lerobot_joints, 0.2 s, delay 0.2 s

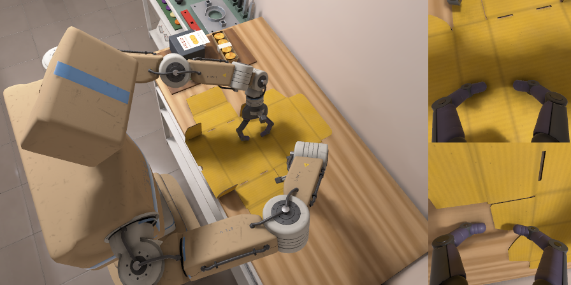R joints 104 19 -117 64 -62 14 61, 551 -232 13, 19 8 -98, 18 98 11, 44, tips 0 -31 130, 0 30 130. L joints 91 -18 -139 18 -29 65 158, 517 -34 4, -11 -49 -87, -98 21 0, 43, tips 0 30 130, 0 -29 130. Torso joints 443. Base. Camera 103 -357 936, 26 36 -90, 88 -48 6
{"right_j1.pos": 104.1, "right_j2.pos": 18.5, "right_j3.pos": -116.7, "right_j4.pos": 64.4, "right_j5.pos": -62.5, "right_j6.pos": 14.4, "right_j7.pos": 60.6, "right_grip.pos": 35, "right_thumb_x.pos": 0.0, "right_thumb_y.pos": -30.6, "right_thumb_z.pos": 130.4, "right_index_x.pos": 0.0, "right_index_y.pos": 30.0, "right_index_z.pos": 130.4, "left_j1.pos": 90.8, "left_j2.pos": -18.3, "left_j3.pos": -138.8, "left_j4.pos": 17.9, "left_j5.pos": -28.6, "left_j6.pos": 64.9, "left_j7.pos": 157.6, "left_grip.pos": 34, "left_thumb_x.pos": 0.0, "left_thumb_y.pos": 30.3, "left_thumb_z.pos": 129.9, "left_index_x.pos": 0.0, "left_index_y.pos": -29.3, "left_index_z.pos": 130.0, "t1.pos": 443.3, "forward.pos": 0.0, "left.pos": 0.0, "turn_left.pos": 0.0}

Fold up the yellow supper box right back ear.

{"right_j1.pos": 102.3, "right_j2.pos": 16.3, "right_j3.pos": -117.9, "right_j4.pos": 62.0, "right_j5.pos": -61.8, "right_j6.pos": 13.2, "right_j7.pos": 60.6, "right_grip.pos": 35, "right_thumb_x.pos": 0.0, "right_thumb_y.pos": -31.3, "right_thumb_z.pos": 131.0, "right_index_x.pos": 0.0, "right_index_y.pos": 29.7, "right_index_z.pos": 130.3, "left_j1.pos": 89.5, "left_j2.pos": -17.9, "left_j3.pos": -140.2, "left_j4.pos": 18.3, "left_j5.pos": -24.8, "left_j6.pos": 64.1, "left_j7.pos": 160.4, "left_grip.pos": 35, "left_thumb_x.pos": 0.0, "left_thumb_y.pos": 30.3, "left_thumb_z.pos": 130.2, "left_index_x.pos": 0.0, "left_index_y.pos": -30.2, "left_index_z.pos": 131.0, "t1.pos": 443.1, "forward.pos": 0.0, "left.pos": 0.2, "turn_left.pos": 0.0}
